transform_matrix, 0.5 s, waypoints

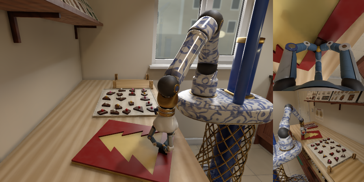R 381 388 25, -1 0 -100, -95 31 1, 10, tips 0 -13 132, 11 6 132, -11 6 132. Base. Camera 525 908 435, -6 -95 -32, -100 6 2
matrix: -0.315 -0.949 -0.006 0.381 -0.949 0.315 0.002 0.388 0.000 0.007 -1.000 0.025; gripper: 0.010; thumb: 0.000 -0.013 0.132; index: 0.011 0.006 0.132; middle: -0.011 0.006 0.132
base: 0.000 0.000 0.000

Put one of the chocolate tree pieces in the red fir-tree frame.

matrix: -0.315 -0.949 -0.006 0.381 -0.949 0.315 0.003 0.387 -0.001 0.007 -1.000 0.022; gripper: 0.015; thumb: 0.000 -0.016 0.132; index: 0.014 0.008 0.133; middle: -0.014 0.007 0.132
